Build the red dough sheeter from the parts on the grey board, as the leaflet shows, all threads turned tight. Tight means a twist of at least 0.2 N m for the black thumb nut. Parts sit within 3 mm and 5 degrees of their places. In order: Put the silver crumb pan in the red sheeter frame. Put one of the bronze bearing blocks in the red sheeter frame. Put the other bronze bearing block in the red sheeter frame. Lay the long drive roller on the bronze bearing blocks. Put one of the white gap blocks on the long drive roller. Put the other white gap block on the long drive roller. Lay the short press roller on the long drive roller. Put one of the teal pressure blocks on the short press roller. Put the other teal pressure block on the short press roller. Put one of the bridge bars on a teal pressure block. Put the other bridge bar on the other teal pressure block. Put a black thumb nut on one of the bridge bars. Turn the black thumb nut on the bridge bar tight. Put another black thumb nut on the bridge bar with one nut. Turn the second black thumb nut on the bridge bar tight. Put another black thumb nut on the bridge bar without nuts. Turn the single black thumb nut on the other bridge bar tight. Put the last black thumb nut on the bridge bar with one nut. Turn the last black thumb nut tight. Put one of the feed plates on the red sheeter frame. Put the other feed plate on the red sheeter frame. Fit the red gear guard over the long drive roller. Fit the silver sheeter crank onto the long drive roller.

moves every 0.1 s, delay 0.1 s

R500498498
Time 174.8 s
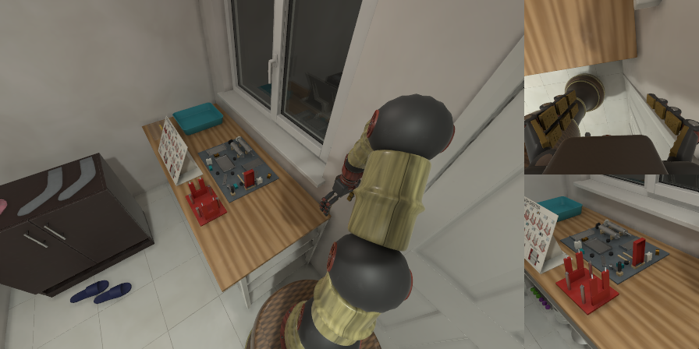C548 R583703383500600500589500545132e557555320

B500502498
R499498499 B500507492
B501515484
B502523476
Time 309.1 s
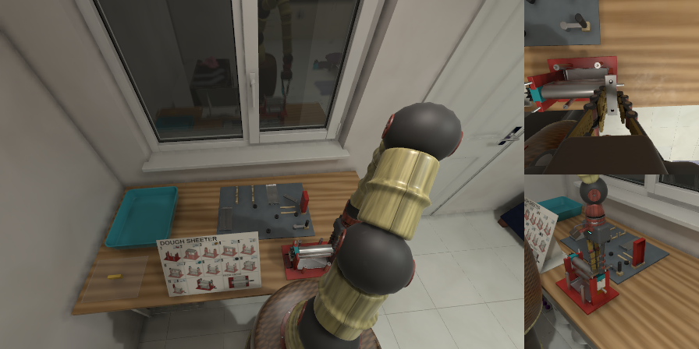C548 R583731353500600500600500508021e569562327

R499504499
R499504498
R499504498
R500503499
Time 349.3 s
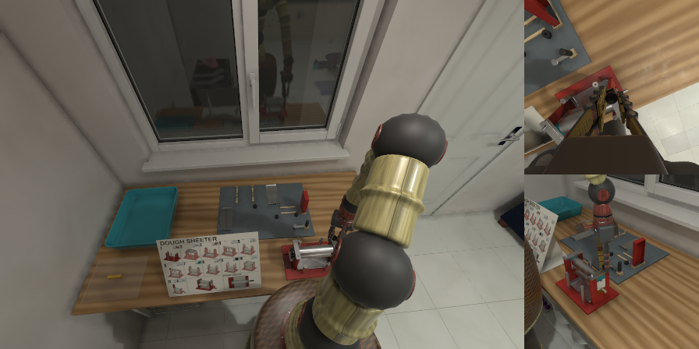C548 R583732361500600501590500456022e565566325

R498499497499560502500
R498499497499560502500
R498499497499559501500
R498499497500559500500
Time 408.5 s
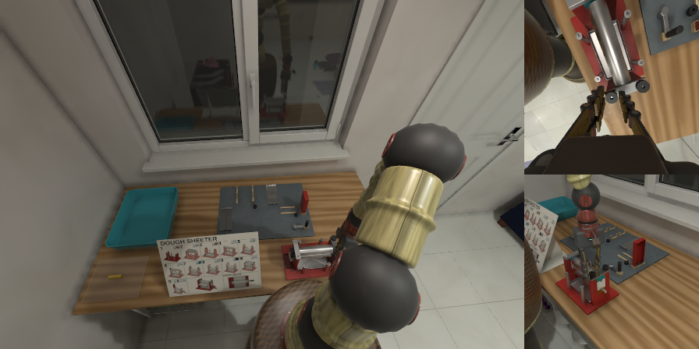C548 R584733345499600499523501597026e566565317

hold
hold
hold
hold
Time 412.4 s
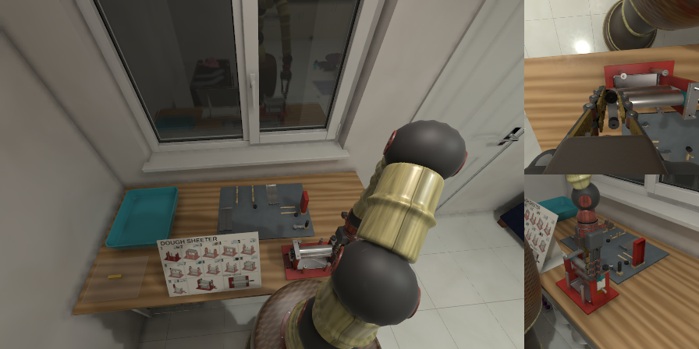C548 R584733345499600499400499495022e568565319

hold
R500498498
hold
hold
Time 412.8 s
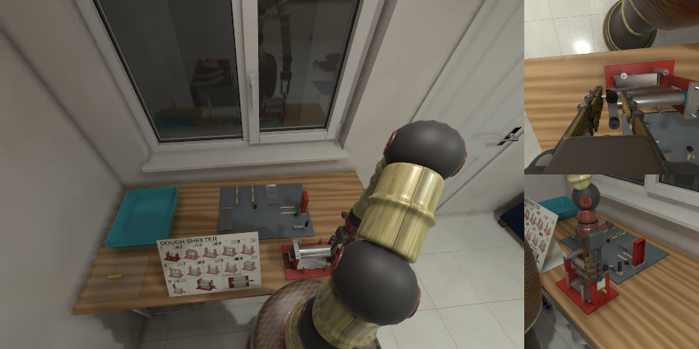C548 R584733345499600499400499496039e567565318

R499491499
R498479500500499500500
R494472505500496500500
R485475511500492500500
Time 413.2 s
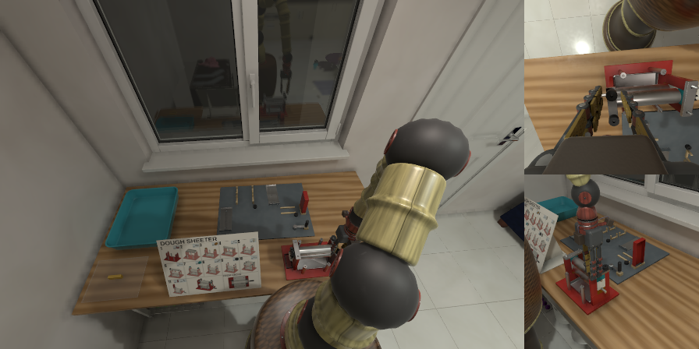C548 R584729345499600499400499495039e565562316

R473484522500486500500
R461494533500479500500
R454500540500475501500
R452502542500473501500
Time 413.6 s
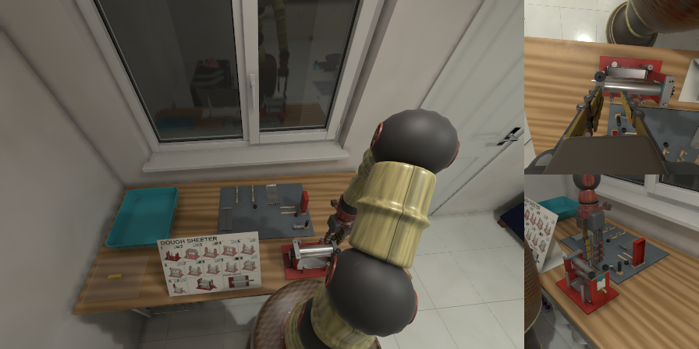C548 R571723357500600499404500470039e554559320

R451503542501473501500
R451504541501473501500
R451506541501473501500
R451509541501473502500
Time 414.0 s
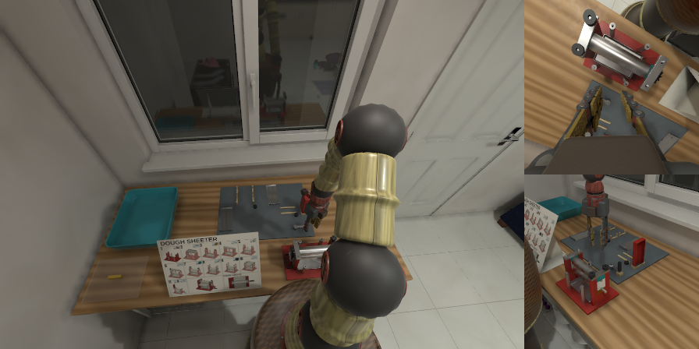C548 R554724373501600498421500439039e545562327

R451512541501473502500
R452515541501473502500
R453517541501474501500
R454520540502475501500
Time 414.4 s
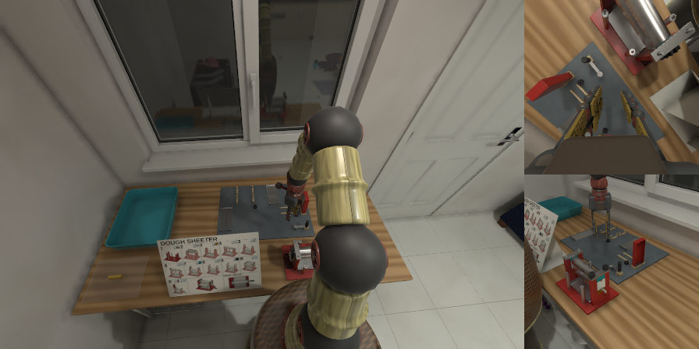C548 R534730391501600498451499413039e534571338

R454522539502475501500
R455524538501474502500
R456524539501475502500
R456526538501475501500
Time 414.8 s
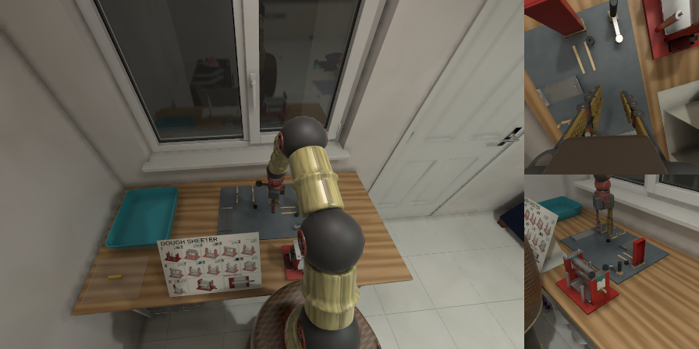C548 R514739409501600499486499401039e523584350

R457525537502476501500
R460524533502478501500
R470523526502483501500
R483524515501489501500
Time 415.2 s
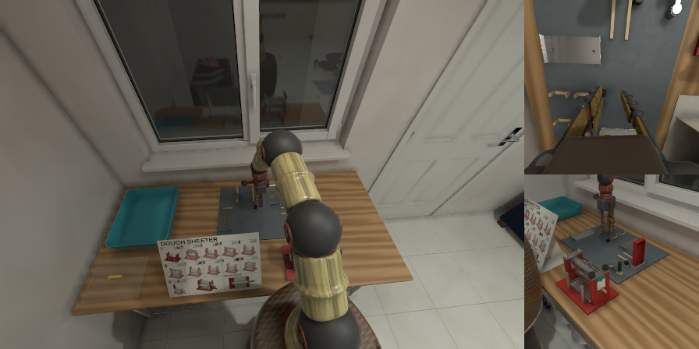C548 R497750424500600499521499402039e513601359

R493521506
R499514501501499501500
R501506500
hold
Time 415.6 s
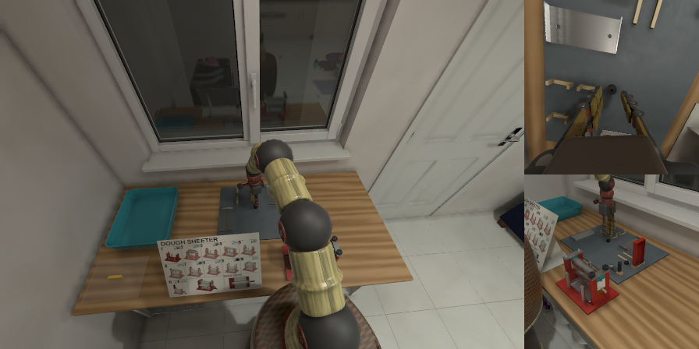C548 R492759429500600499531499405039e510610362

hold
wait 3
R501499499
hold
hold
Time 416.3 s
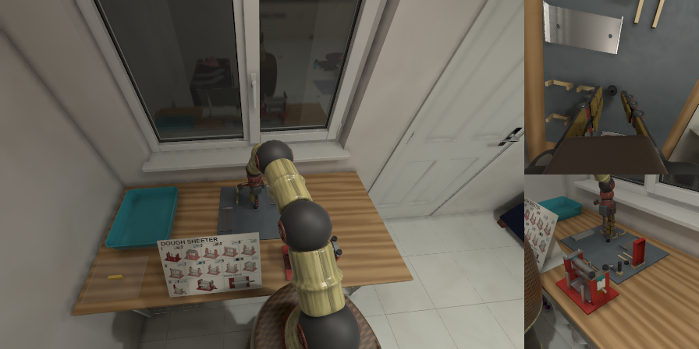C548 R492760429500600500531500405039e510611362

hold
R501507498
R501516498
R501520497
R500517499
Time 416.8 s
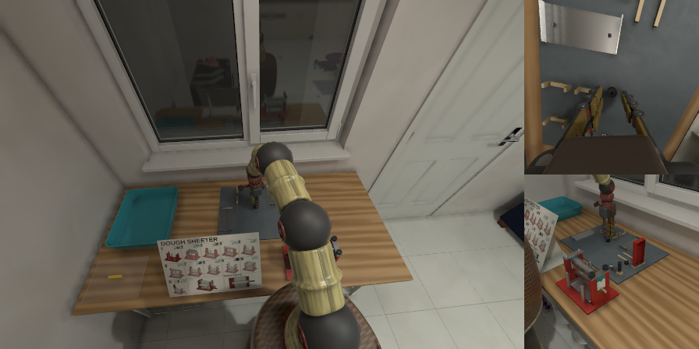C548 R492764429500600500531500405038e509614364

R502519495499499499500
R503520492
R503520490496500498500
hold
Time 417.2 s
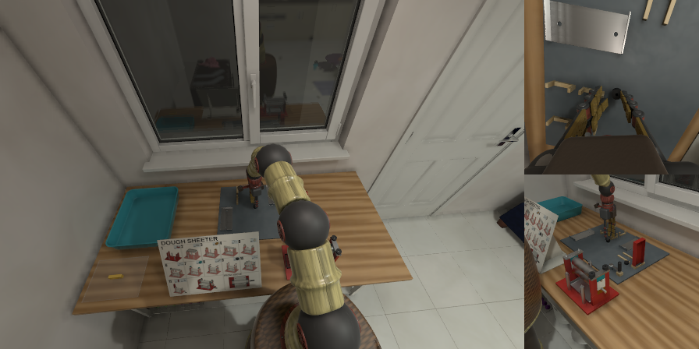C548 R491765434499600504531504405038e509616366

hold
hold
hold
hold
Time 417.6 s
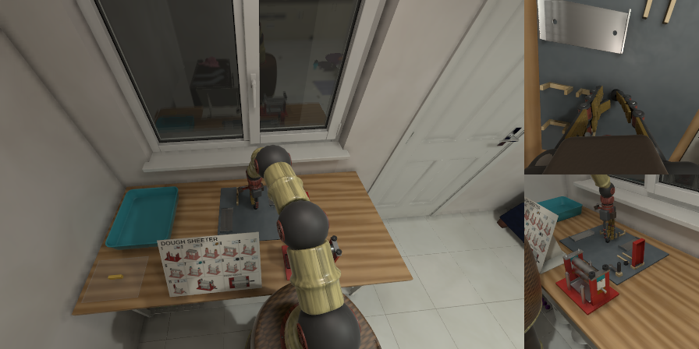C548 R492767430500600500531500405035e509617366

hold
hold
R501505499501500500490
R501505498501500500490
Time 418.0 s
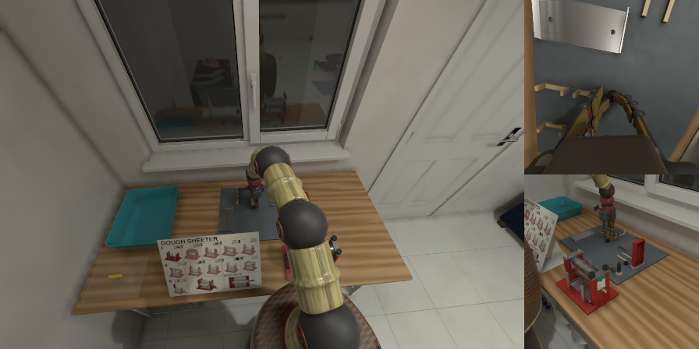C548 R492768430501600499532499405035e509619366

R501505498500500500490
hold
R501506497500501500490
R501506497500501500490
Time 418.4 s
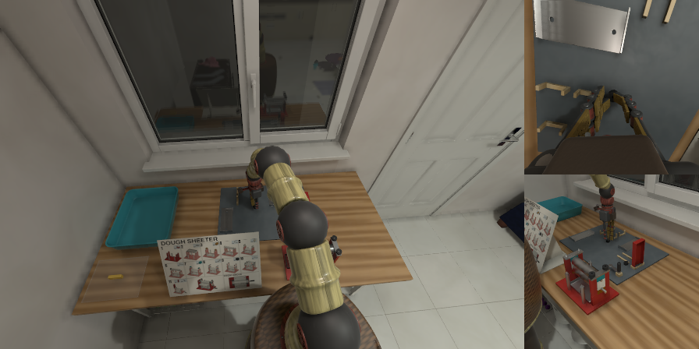C548 R492768430501600499532499405027e508618366

R501506497500500500490
R502507496500500500490
R502507496500500500490
R502508496500500500492
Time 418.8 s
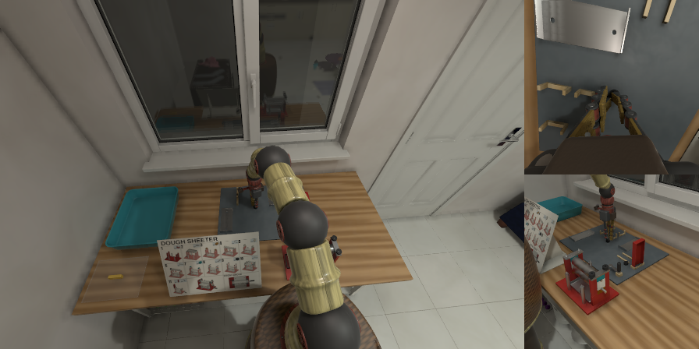C548 R492767431500600500532500405015e509618366

R502509496500500500495
hold
R502509496
R502509495499500499494
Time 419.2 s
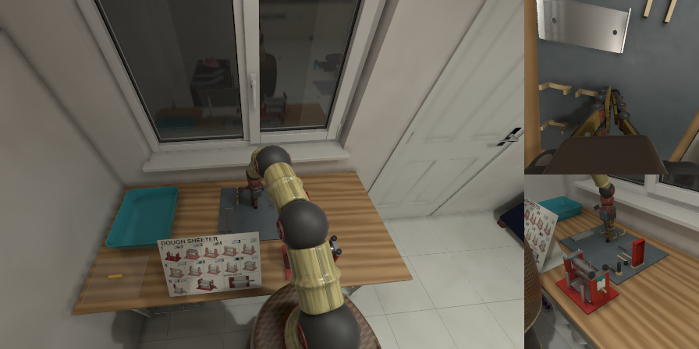C548 R492767431500600501532501405000e509618366

hold
hold
hold
hold
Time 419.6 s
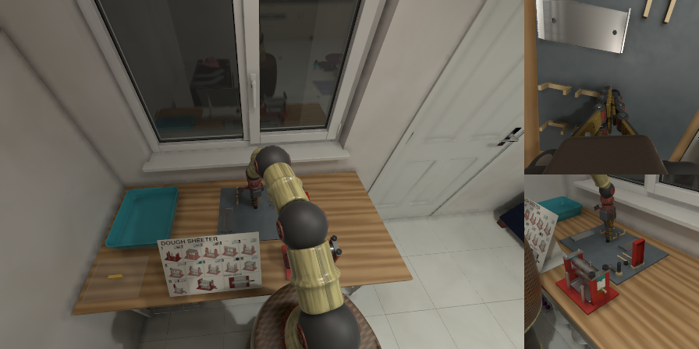C548 R492767431500600500532500405000e509618366

R501498499500500500500
hold
hold
hold
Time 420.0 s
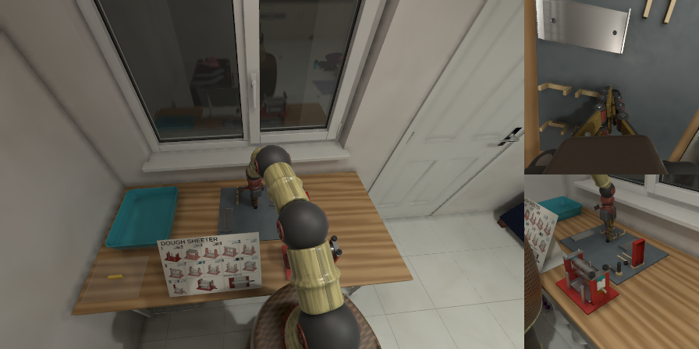C548 R492767430500600500532499405000e509617365

hold
R500489497500500500538
R500481497500499500500
R500481498501494500500
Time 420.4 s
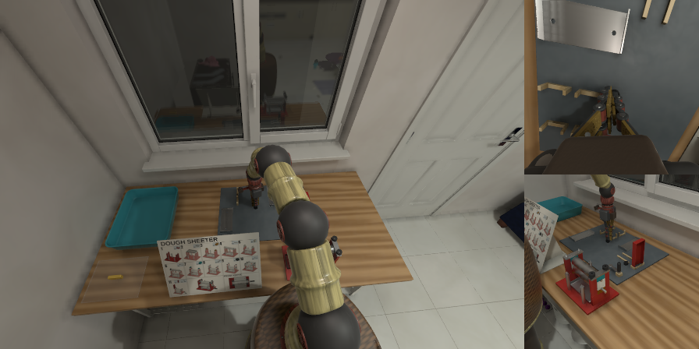C548 R492766429500600500532499405000e509616364

R501490497500487500500
R500495498500478500500
R500498499499471500500
R500498498499467500500
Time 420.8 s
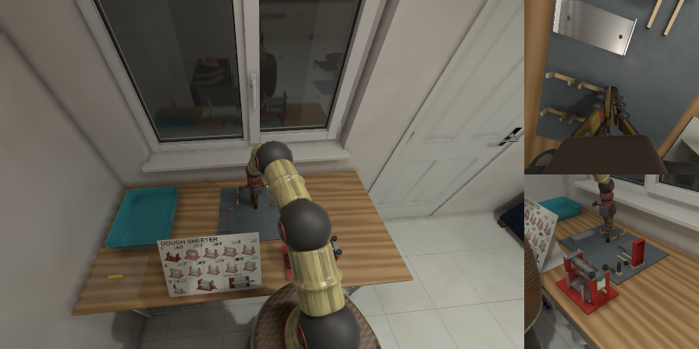C548 R492761429500600500549500413006e509612363

R501498498500465500500
R501497498501464500500
R501497498500463500500
R500498498500463500500
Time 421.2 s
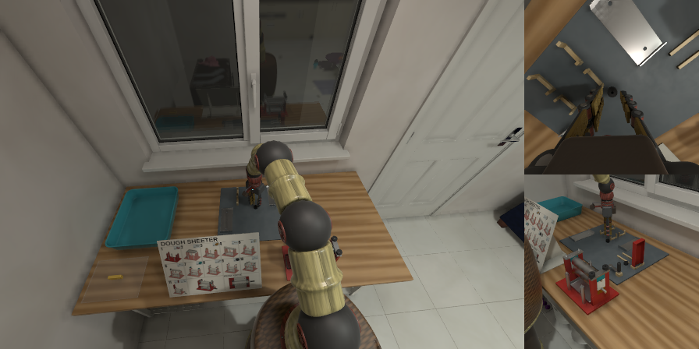C548 R492761428500600500586500448038e510611362

R500498499500464500500
R500498498500465499500
R501497499500467499500
R501498498500474500500
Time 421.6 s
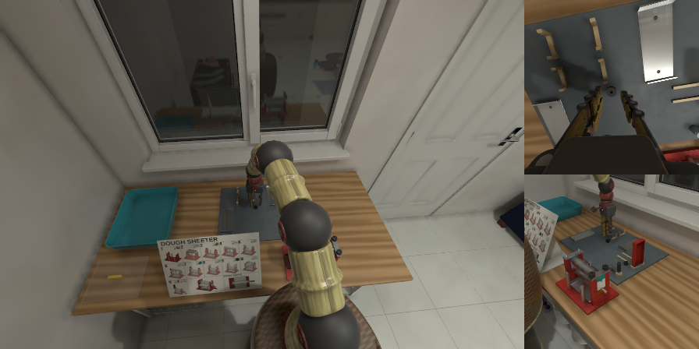C548 R492761428500600500600500500038e509611362

R500498499500482500500
R500498499500489500500
R500498499500494500500
hold
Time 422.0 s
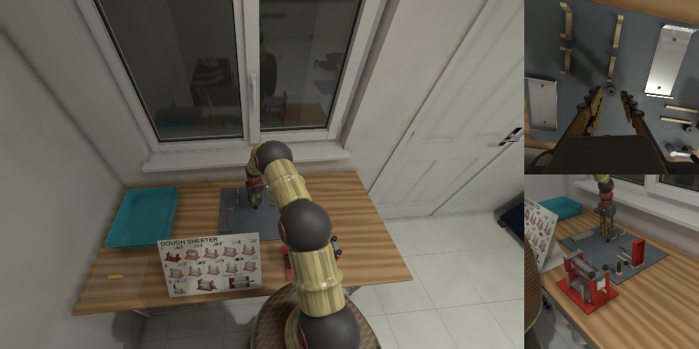C548 R492761428501600500596499529038e509611362

hold
hold
R500507499501499501500
R500515499501498501500
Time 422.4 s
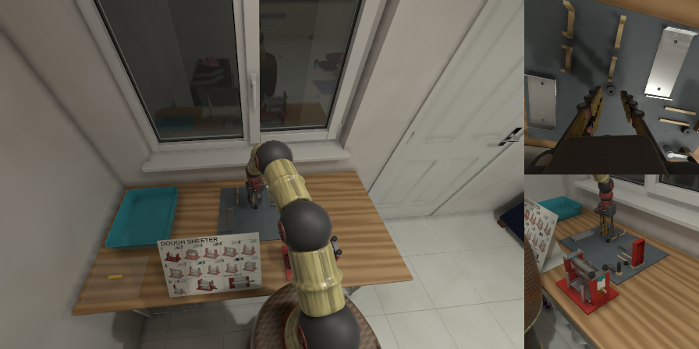C548 R492761428500600500595500531038e509611362

R501519498
R500515499
R500509499
R500504498
